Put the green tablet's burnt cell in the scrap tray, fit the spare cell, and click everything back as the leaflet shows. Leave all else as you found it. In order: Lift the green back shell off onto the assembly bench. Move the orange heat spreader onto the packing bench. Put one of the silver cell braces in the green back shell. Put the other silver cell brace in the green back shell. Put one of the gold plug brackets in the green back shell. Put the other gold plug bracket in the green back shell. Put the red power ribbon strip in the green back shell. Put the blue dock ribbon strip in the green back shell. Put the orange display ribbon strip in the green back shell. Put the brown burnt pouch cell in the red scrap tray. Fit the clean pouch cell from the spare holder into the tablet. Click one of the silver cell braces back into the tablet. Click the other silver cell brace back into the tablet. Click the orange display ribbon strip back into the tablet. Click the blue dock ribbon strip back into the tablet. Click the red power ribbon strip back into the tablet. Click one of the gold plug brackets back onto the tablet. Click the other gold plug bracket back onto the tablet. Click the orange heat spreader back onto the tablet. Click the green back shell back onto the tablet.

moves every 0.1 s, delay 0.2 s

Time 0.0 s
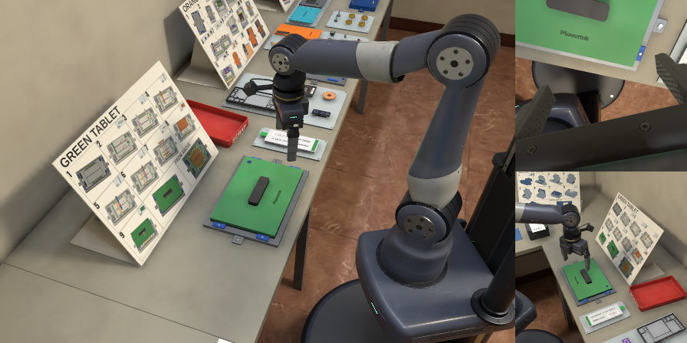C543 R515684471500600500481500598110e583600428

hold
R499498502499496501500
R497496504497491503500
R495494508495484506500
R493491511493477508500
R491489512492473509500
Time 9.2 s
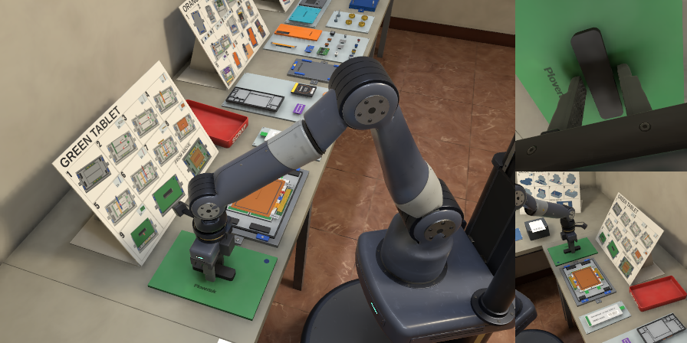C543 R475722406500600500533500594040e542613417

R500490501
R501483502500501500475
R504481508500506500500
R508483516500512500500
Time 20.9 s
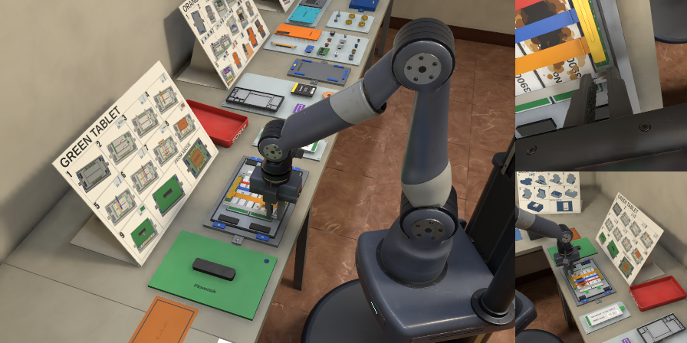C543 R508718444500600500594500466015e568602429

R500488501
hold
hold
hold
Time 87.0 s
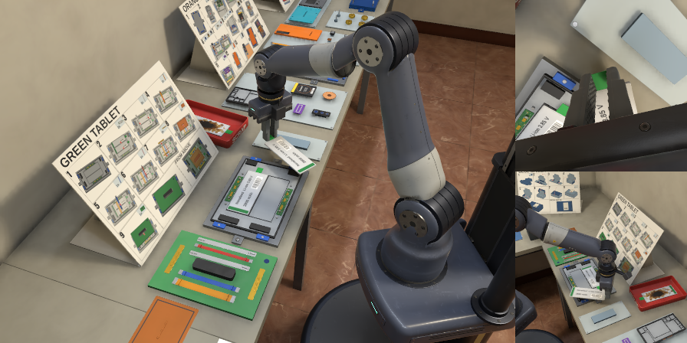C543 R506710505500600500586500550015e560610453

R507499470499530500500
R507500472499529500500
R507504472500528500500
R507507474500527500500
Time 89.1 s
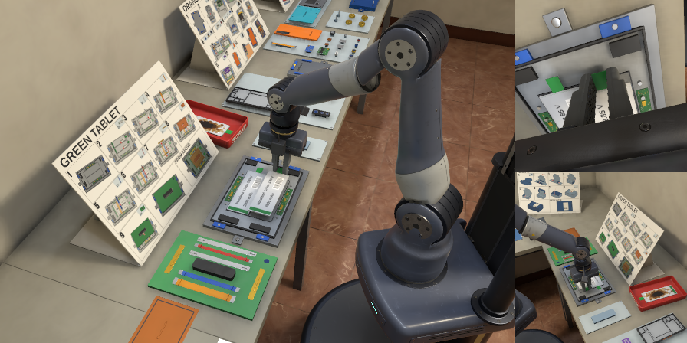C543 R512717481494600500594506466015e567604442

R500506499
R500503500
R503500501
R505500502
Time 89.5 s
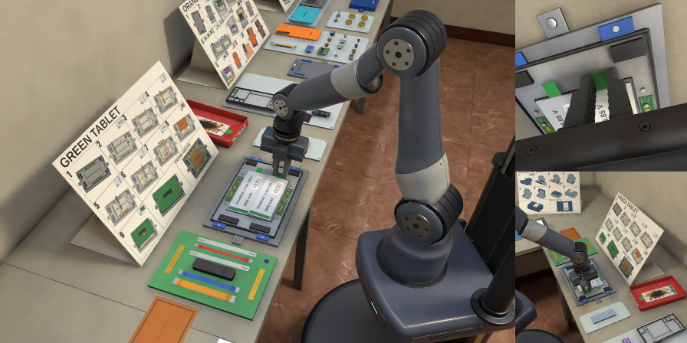C543 R512720481492600500594508466015e566605442

R504500502501500500500
R502500500503499498500
hold
R502500500500497497500
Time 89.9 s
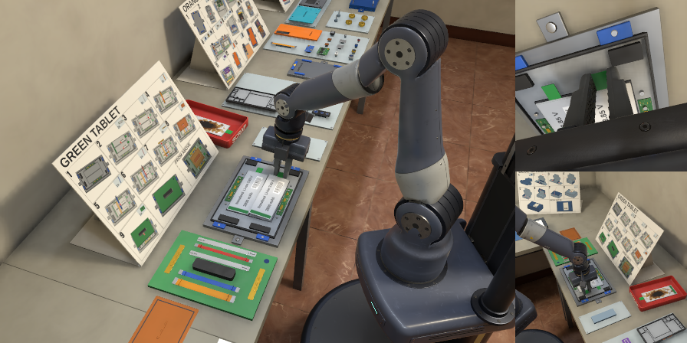C543 R513720482492600502594508466015e566604442

R502501500499498495500
R501502500498499493500
hold
R500501499499500498500
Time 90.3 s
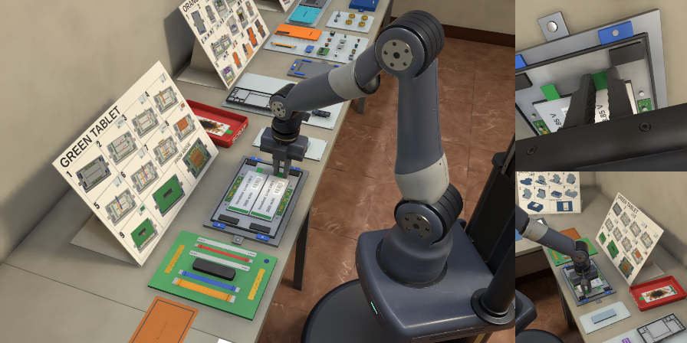C543 R513720482497600501594503467015e565605442

hold
hold
R501501500500500500510
R501501500500500500507
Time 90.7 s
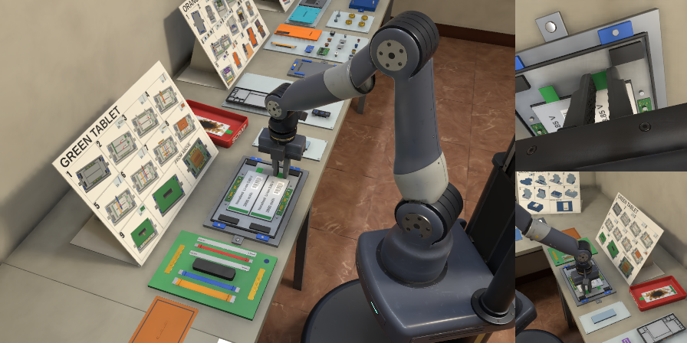C543 R513720482500600500594500467015e563606444

hold
hold
R500499499
R500493499
R499486499500500500503
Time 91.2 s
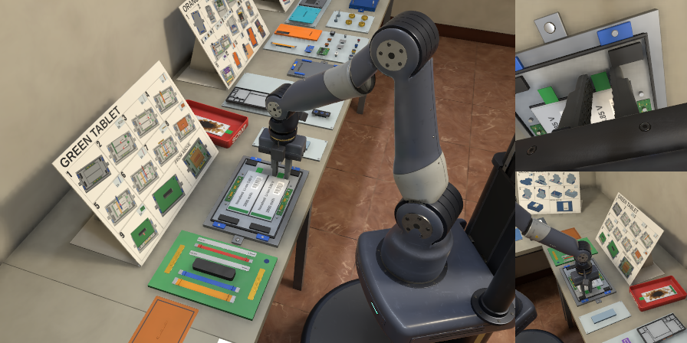C543 R513721482500600500594500467022e563606444

R497482492
R495483483
R491484469
R487486458
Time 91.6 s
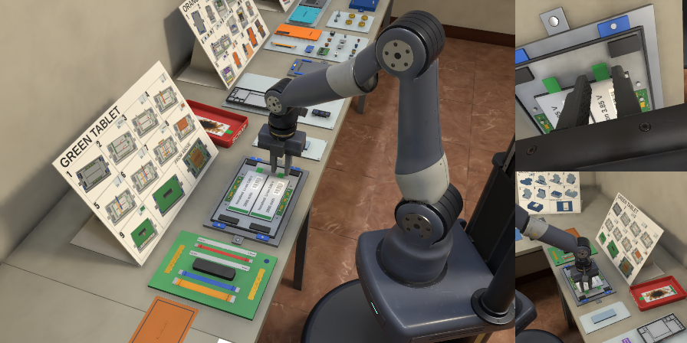C543 R512716480500600500594500467025e566605441

R485492452
R484497450
R485499451
R485500451
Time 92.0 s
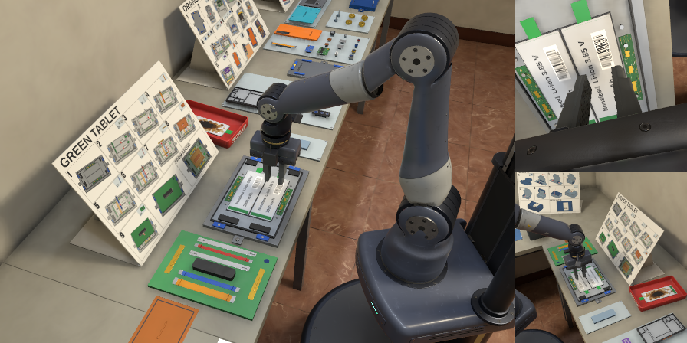C543 R507710463500600501594500467025e569602433

R485500450
R485500450
R484500449
R484501451
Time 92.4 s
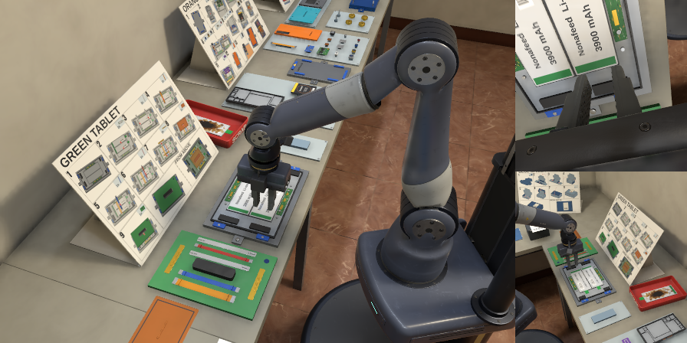C543 R500710438500600501594500467025e567602427

R485503453
R486505457
R489507466
R492508477
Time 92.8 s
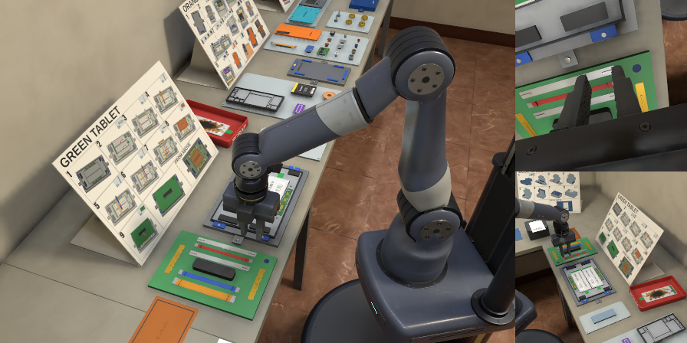C543 R494711417500600501594500467025e561604421

R496505488
hold
hold
hold
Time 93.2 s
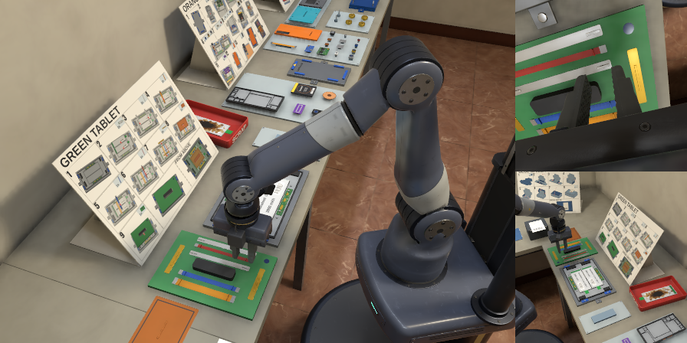C543 R491713408500600500594500467025e558605419

hold
R501510500
R502519499
R502519499500499500500
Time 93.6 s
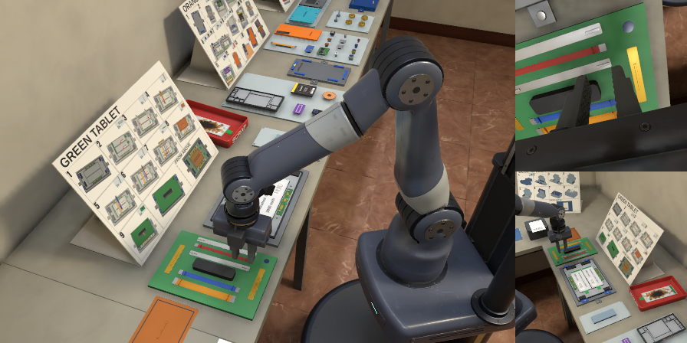C543 R491713408500600500594500467025e558605419

R502514500
R501508501
R500504501
hold
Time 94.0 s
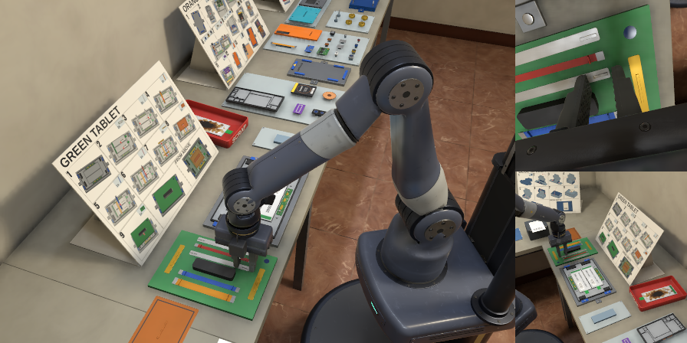C543 R491721408500600500595500468025e554607418

hold
R500500500500500500475
hold
hold
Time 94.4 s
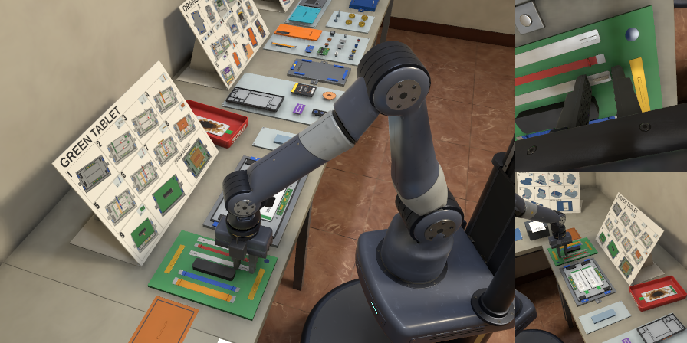C543 R491722408500600500595500468025e553607418

hold
hold
R501496500
R501491500
R500487501
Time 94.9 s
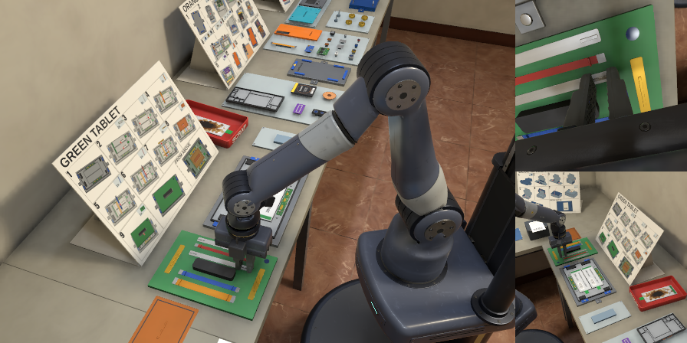C543 R491722408500600500595500468015e553607418

R500486501
R500491500
R501497500
hold
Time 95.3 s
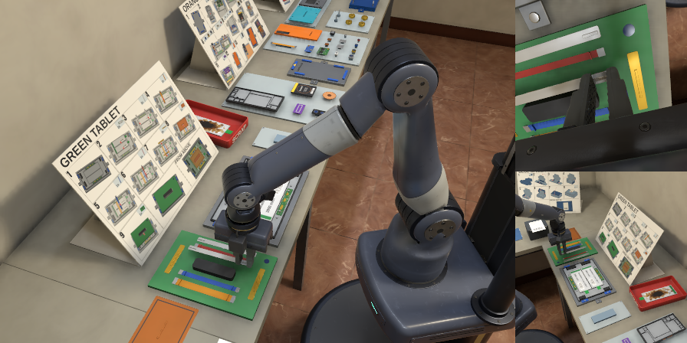C543 R491717408500600500595500468015e556606419

hold
R503492508
R508486517
R515485529
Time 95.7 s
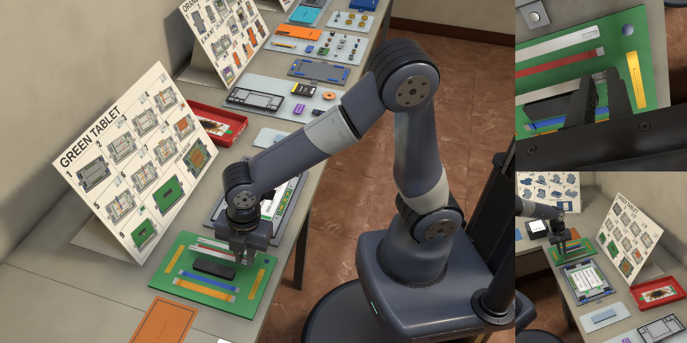C543 R492715409500600500595500468015e558605419

R519487539500501500500
R521492544
R522498545
R521503544
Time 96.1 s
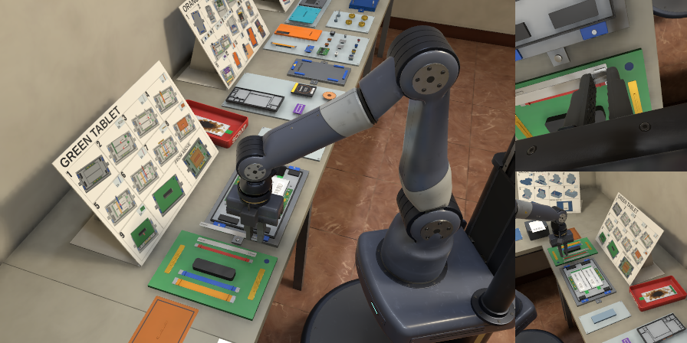C543 R499710425500600499594500467015e568602424

R519506541
R515508531
R511508522
R505505511
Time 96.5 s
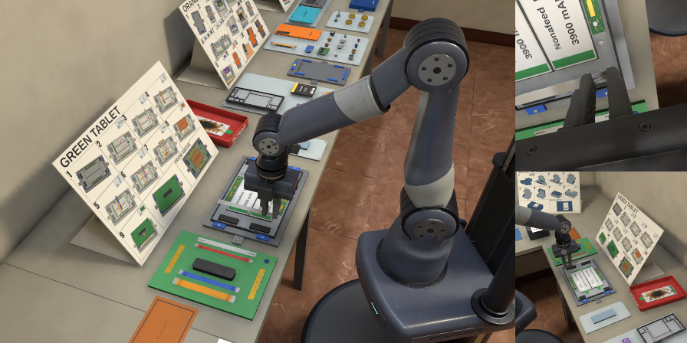C543 R506712440500600499594500467015e571602427

R502502504
hold
R500500500
R500501500
R500507500
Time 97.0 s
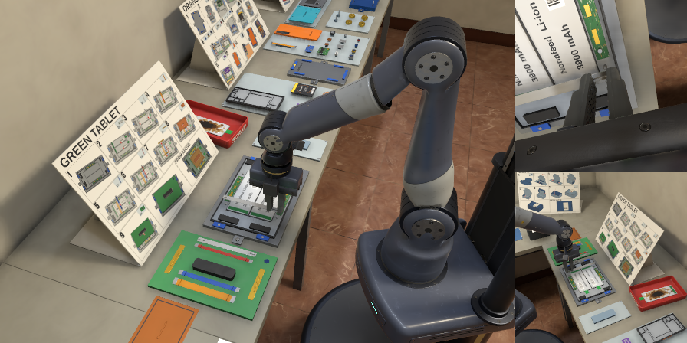C543 R508714444500600500594500467015e571602428

R500513500
R500514500
R501510500
R501504500
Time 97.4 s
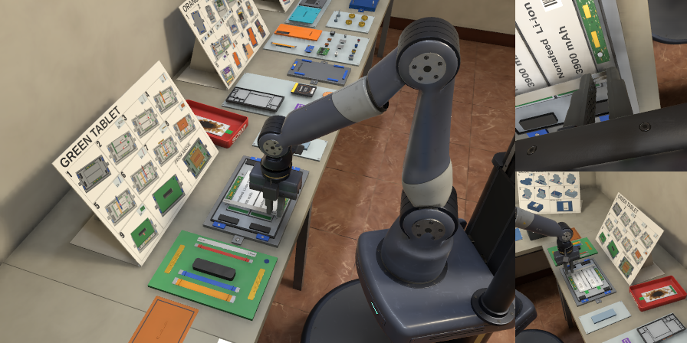C543 R508719444500600500594500467015e568602429

R500502500500501500510
R500501500500501500507
hold
hold
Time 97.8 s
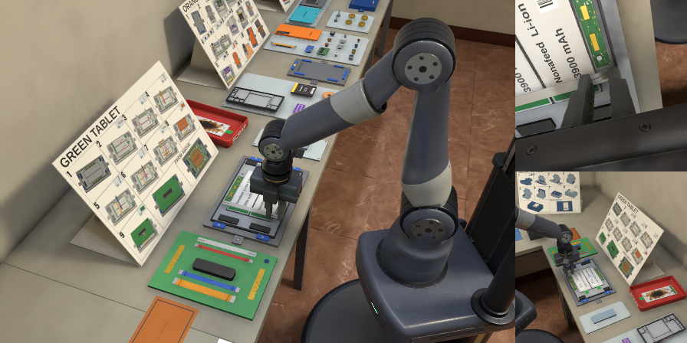C543 R508719444500600500594501466024e567602429

R501500500
R501496500
R498492501
R485492506
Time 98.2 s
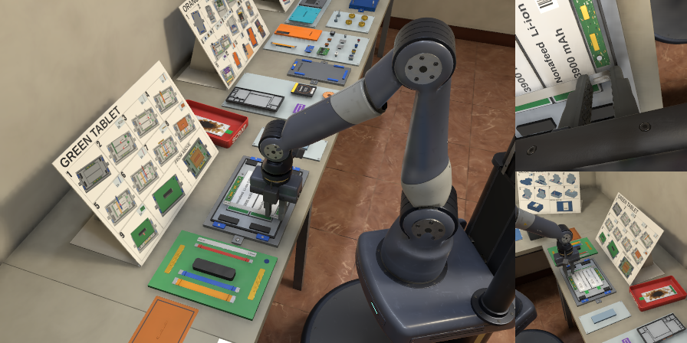C543 R508719444500600500594500466022e568602429

R473497510
R468501512
R470503512
R481504508
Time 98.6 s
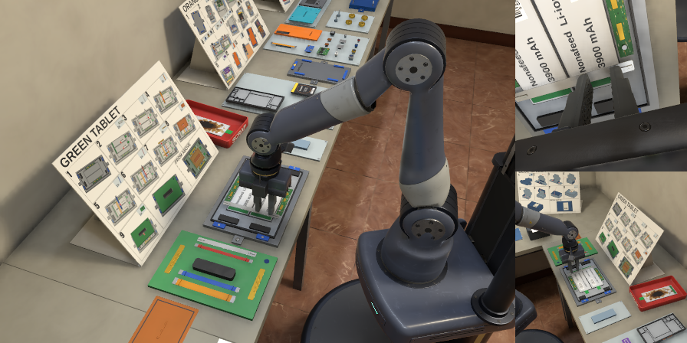C543 R499717448500600500594500466022e561604431

R494505503
R500506500
R501507500
R500508500
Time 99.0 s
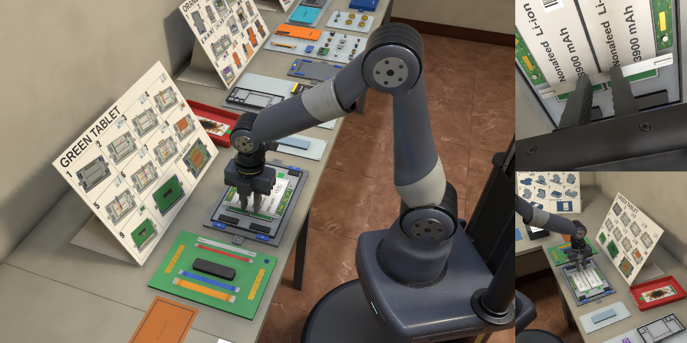C543 R494719450500600500594500466022e556606433

R501510500
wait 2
R501507500
R501505500
R501503500
R501501500
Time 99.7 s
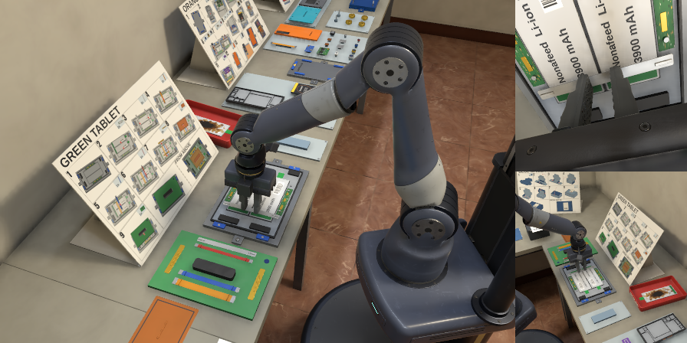C543 R494720450500600500594500466022e556607433

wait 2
R501494500
R500487498500500500503
R500483491
R501484481
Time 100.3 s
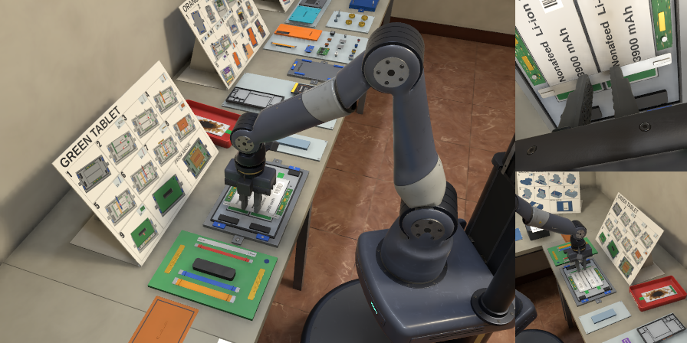C543 R494718450500600500594500466022e557606433

R501486466
R501489454
R501495451
R501502453
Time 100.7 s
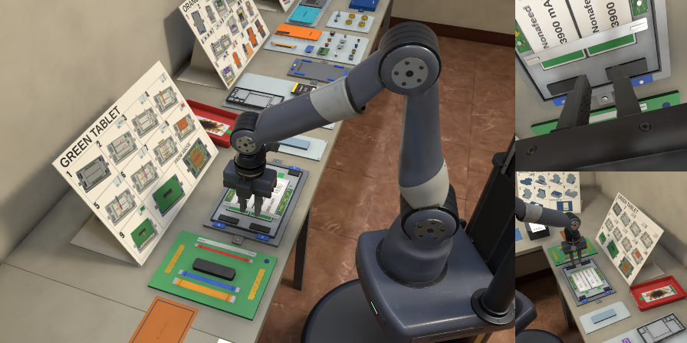C543 R494711438500600501594501466025e562604429

R501507463
R501508475
R500505487499499500500
R500502496
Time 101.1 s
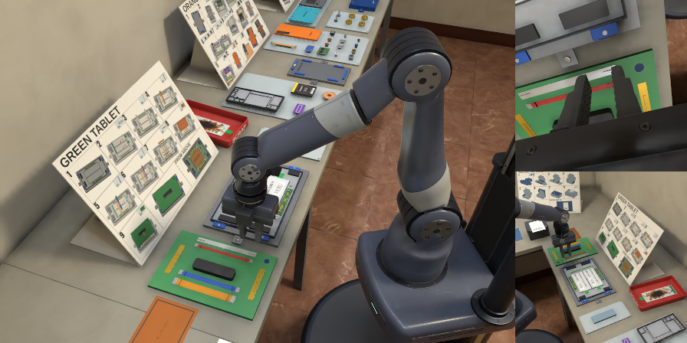C543 R495713419500600501594500466025e562604423

R500500500499500500500
hold
R501502500
R501510500
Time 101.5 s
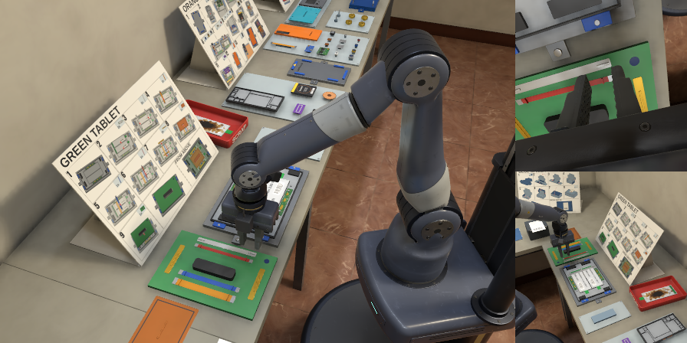C543 R494713418500600500594500467025e562604422

R502518499
R502518499500499500500
R501514500
R500509501
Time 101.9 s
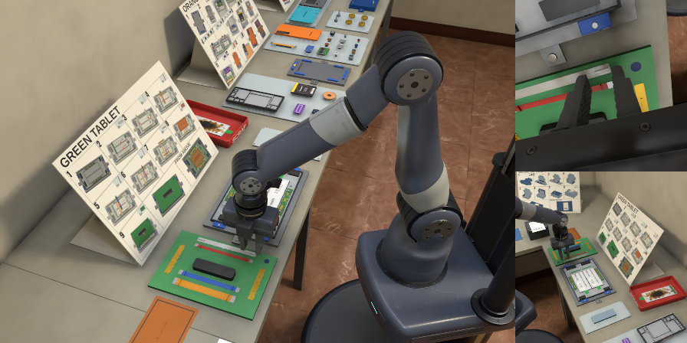C543 R495719417500600500595500467025e558605422

R500504501
hold
hold
R501500500500500500475
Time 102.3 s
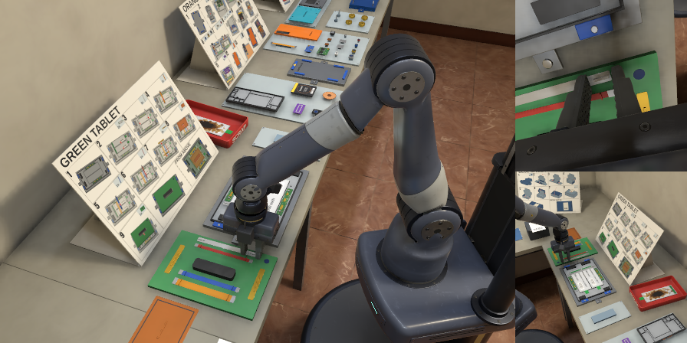C543 R495722418500600500595500468025e556606422

hold
hold
hold
R500499500
R500495500
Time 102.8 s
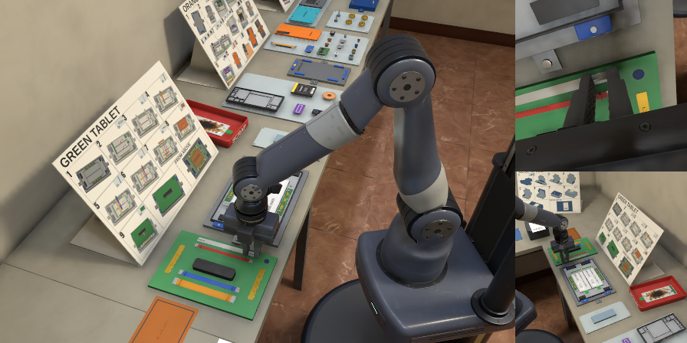C543 R495722418500600500595500468015e556606422

R500491500
R500487501
R500486501
R500491500
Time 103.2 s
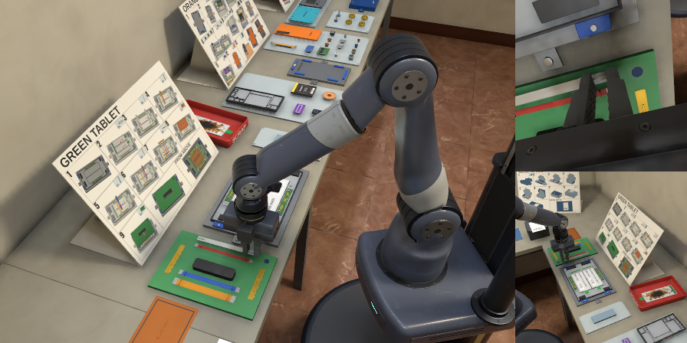C543 R495720417500600500595500468015e558605422

hold
hold
hold
R504493508
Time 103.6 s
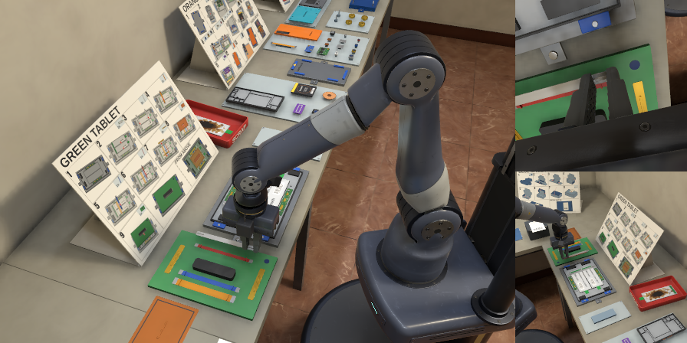C543 R495716417500600500595500468015e560605422

R508487517
R513485528
R516487537
R518492542
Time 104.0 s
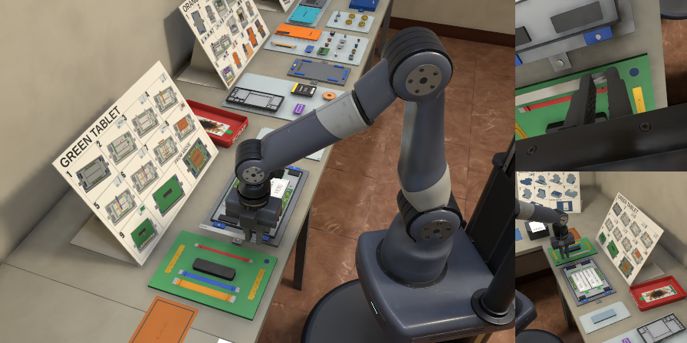C543 R498712424500600499595500468015e565603424

R519497543
R520499544
R520500544
R520500544
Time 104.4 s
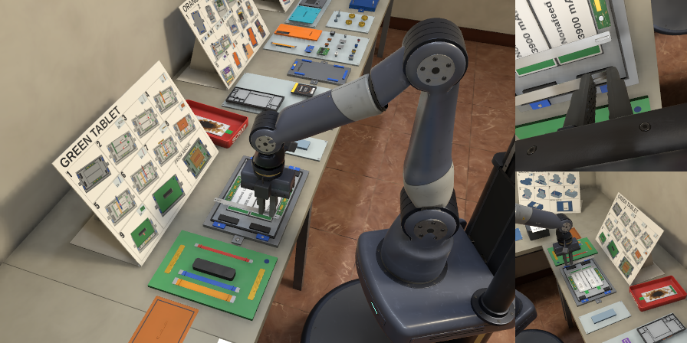C543 R505710441500600499595500468015e571602427

R519501543
R518503542501501500500
R517506538
R513509530
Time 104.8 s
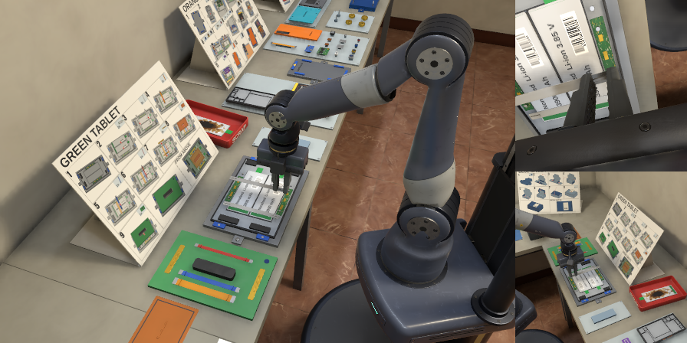C543 R514710462499600499594500467015e574601432

R509509521
R505506511
hold
hold
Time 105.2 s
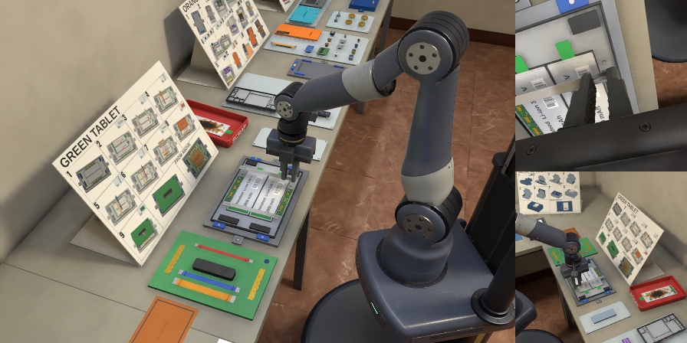C543 R518714472500600500594500467015e572602435

hold
hold
R500507500
R500513500
R499513500
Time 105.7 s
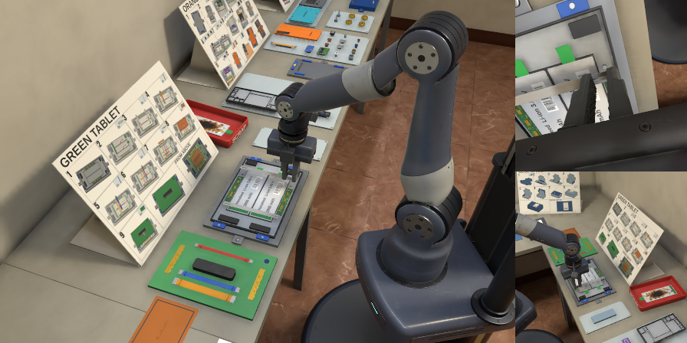C543 R518714472500600500594500467015e572602435

R500510500
hold
R500501500500500500510
R500501500500500499507
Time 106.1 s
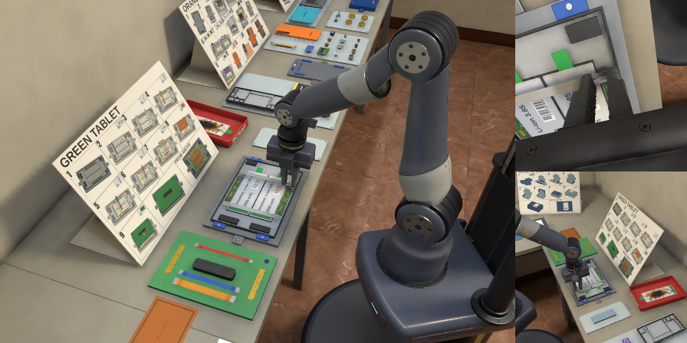C543 R518719472500600500594500467015e569603437

hold
hold
R501500500
R501496500
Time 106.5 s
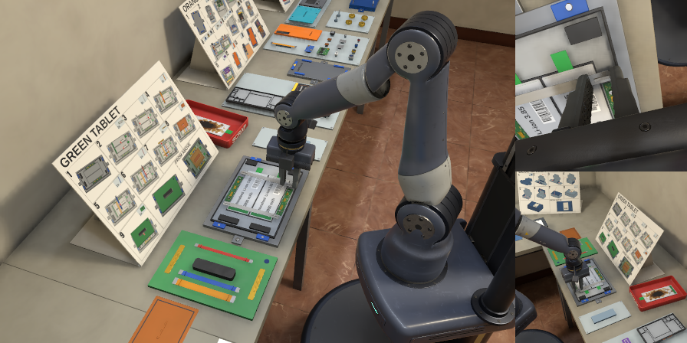C543 R518719472500600500594500467022e569603438

R498492501
R486493505
R473496510
R467501512
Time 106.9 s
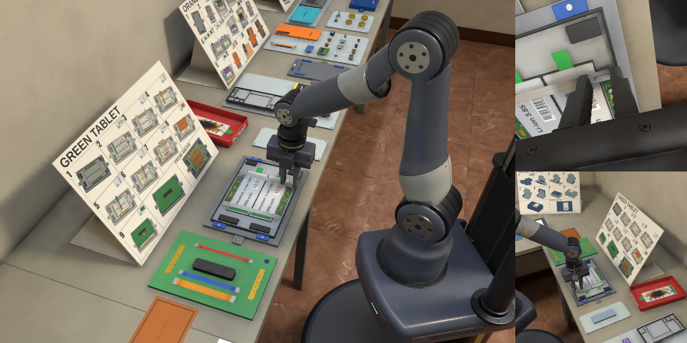C543 R517717472500600500594500467022e568603438

R469503512
R481504507
R494505503
R500506500500500501500
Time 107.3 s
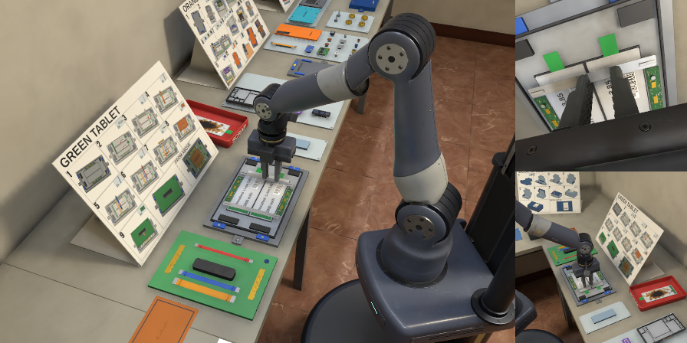C543 R505718476501600500594499467022e561606442

R501507500
R501508500
R501510500
hold
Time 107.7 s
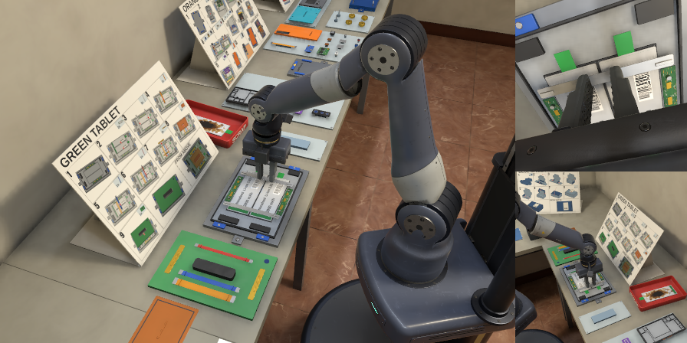C543 R503719477500600500594500467022e559607443

hold
R501507500
R501504500
R501503500
R501501500
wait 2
